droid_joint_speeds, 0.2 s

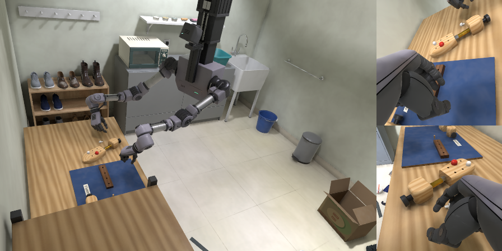R joints 33 26 63 63 -95 -31, 529 -349 71, -40 36 -84, 79 59 -13, 19, tips 16 21 124, 22 67 126, 5 44 74, -11 40 65, -27 38 59. L joints 60 -10 36 28 -82 -67, 679 60 142, 0 1 -100, -26 97 1, 29, tips 15 -25 124, 22 -69 125, 5 -69 125, -11 -40 66, -27 -38 60. Torso joints 507. Base. Camera 1502 902 1200, -72 -43 -54, -60 78 18

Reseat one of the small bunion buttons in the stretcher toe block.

[0.04, 0.02, -0.05, -0.01, -0.01, -0.03, 0.84, -0.004, 0.010, 0.001, -0.001, 0.000, -0.001, 0.000, 0.000, 0.006, 0.000, 0.004, 0.002, 0.000, -0.003, -0.004, 0.04, -0.02, -0.08, 0.01, 0.05, -0.01, 0.70, 0.000, 0.000, 0.000, 0.000, 0.000, 0.000, 0.000, 0.000, 0.000, 0.000, 0.000, 0.000, 0.000, 0.000, 0.000, 0.000, 0.003, -0.061, 0.12]
